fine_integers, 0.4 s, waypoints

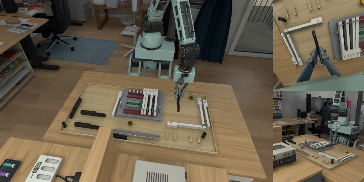R 445 193 117, 1 1 -100, 0 -100 -1, 10. Base. Camera 1150 57 779, -73 -10 -68, -14 99 0
44475,19269,11651,-31362,-40,-98,963,0,0,0

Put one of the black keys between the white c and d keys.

44413,6416,12065,-31422,152,31,0,-2,4,1
